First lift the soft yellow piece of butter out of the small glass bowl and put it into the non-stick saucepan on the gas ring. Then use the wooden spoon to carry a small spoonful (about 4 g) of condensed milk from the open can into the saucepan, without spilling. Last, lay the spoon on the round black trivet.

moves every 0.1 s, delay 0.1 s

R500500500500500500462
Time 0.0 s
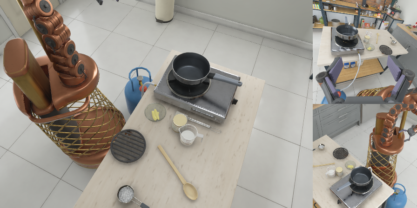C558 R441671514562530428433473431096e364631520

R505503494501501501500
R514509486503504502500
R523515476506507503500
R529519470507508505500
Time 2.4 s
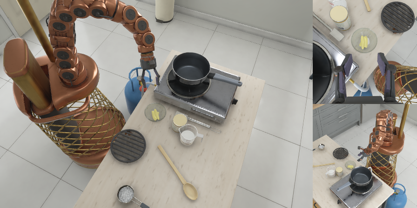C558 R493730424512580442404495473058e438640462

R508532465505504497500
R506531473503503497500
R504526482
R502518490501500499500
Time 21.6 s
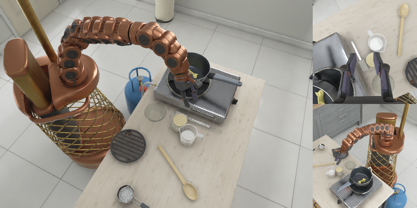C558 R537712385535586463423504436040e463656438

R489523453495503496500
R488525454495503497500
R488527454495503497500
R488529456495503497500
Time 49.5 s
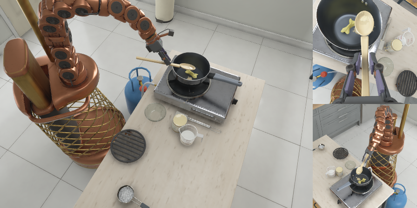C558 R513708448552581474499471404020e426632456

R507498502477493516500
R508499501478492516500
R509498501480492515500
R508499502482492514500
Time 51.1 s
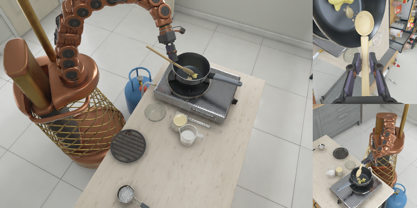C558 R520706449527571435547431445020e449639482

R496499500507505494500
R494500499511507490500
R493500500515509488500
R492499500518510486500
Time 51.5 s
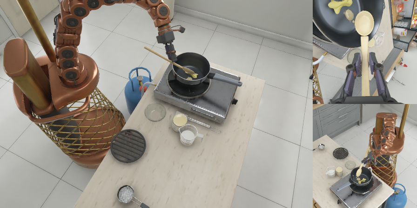C558 R519706449529574440537433436020e446637480

R492499499520510485500
R493500499521509484500
R493500499521508484500
R493500499521507484500
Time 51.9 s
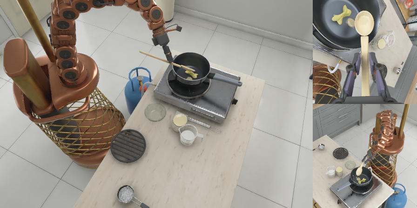C558 R515706448539581456513448416020e436633468

R494500498522505484500e470497468
R494501498522504484500
R496501498521503485500
R497501499518501487500
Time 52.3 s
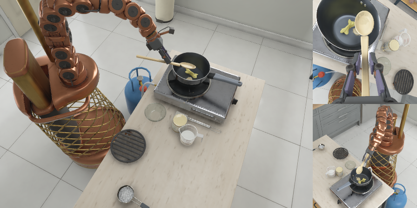C558 R513707448555580476495474404020e424631456

R497500499515500489500
R498501500511500493500
R499500499507500495500
R500500500
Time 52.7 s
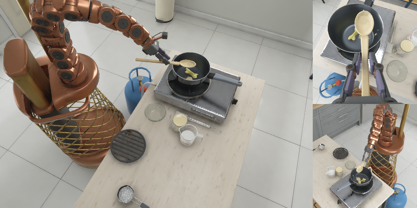C558 R511707448567573491490497401020e416633447

hold
hold
hold
hold
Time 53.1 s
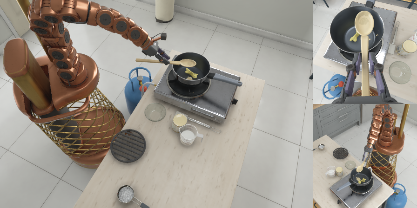C558 R511707448569572493491500400020e415634446

hold
hold
hold
hold
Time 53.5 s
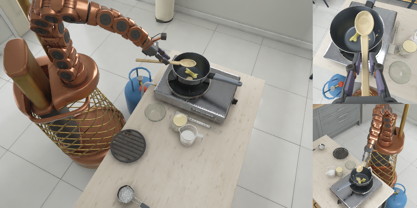C558 R511707448569572493491499400020e415634446

R500500500501500500500
hold
hold
hold
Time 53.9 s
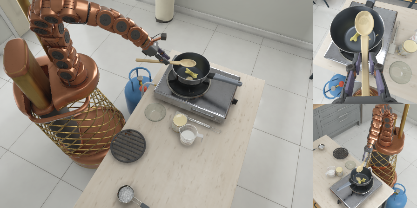C558 R511707448569572494491500400020e415634445

hold
hold
hold
R499500498500501500500
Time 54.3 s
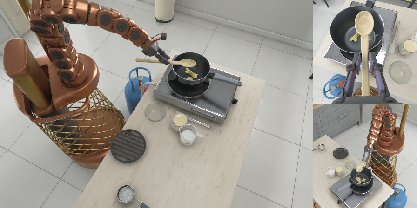C558 R511707448569572494491500400020e415634445

R492500492500505500500
R484500484500509500500
R477499475500513500500
R474499470500516501500
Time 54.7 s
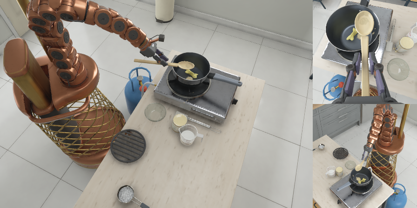C558 R508708444569572489484500401020e412632448

R471500468500518501500
R471502467500519501500
R472505466500519501500
R475508466500519501500e499499524
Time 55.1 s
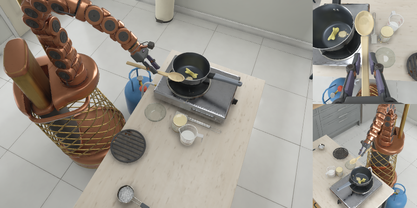C558 R496708431564572472460500408020e405630455

R477515467499518500500e508504524
R477522467499518500500e513509519
R478527467500517501500
R479527467500517501500
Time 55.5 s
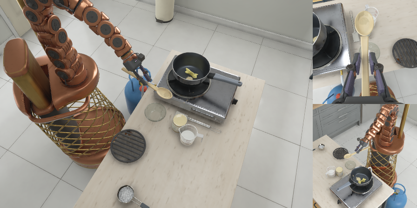C558 R485714417554572456437500422020e408631464

R480527467500517500500
R481527467499517500500
R482528465499517500500
R481529464500518500500
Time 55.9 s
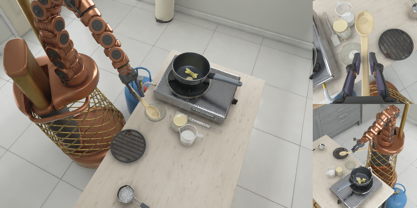C558 R476726403542572445420500440020e418639468

R481528463500517500500e531523491
R483529463500517500500e532525487
R484529464500516500500e532527485
R485529466499515500500e531529484
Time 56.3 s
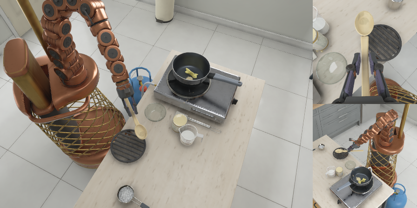C558 R469738387526573436407500462020e432648464

R487530470499513500500
R489531476499510500500
R493530483500506500500
R496526490500503500500
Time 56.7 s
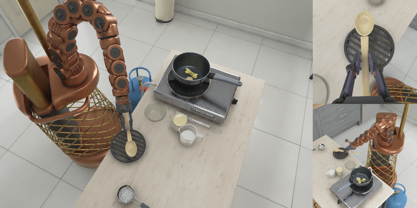C558 R462751374513572432402500481020e444661457

R498521495
R500515498
R500509499
R500506500
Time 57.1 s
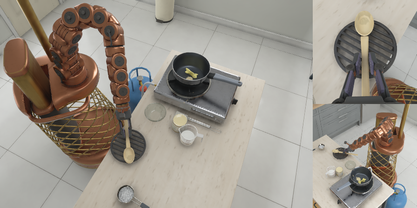C558 R461760371511572432401500484020e450672456

hold
hold
hold
R500500500500500500522
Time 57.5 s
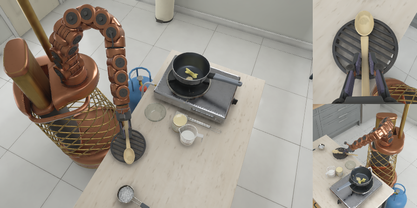C558 R461761371511572432401500483020e451674457

hold
hold
hold
hold
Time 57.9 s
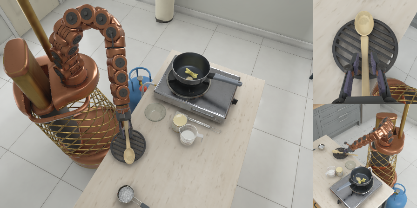C558 R461761371511572432401500484031e451674457

hold
R500497501
R500490502
R500481504500500500538
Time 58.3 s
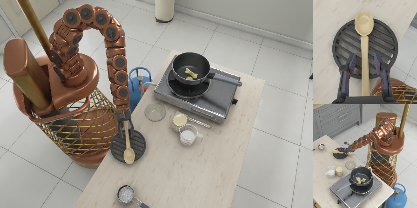C558 R461761371511572432401500483042e450673457

R499474506
R498467508
R499463511
R498462512500501500500
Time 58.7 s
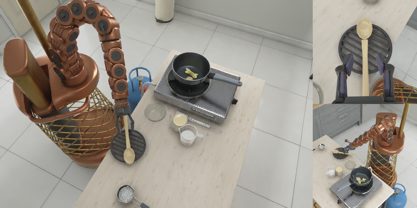C558 R461751373512572432401500483057e444661456

R499464512
R499471510
R499479507
R500489504
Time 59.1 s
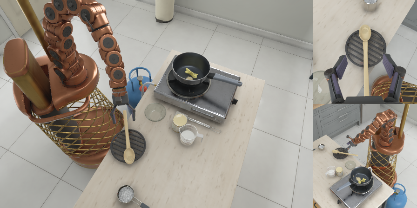C558 R460736378512572432401501484080e431646456

hold
hold
R500500500
hold
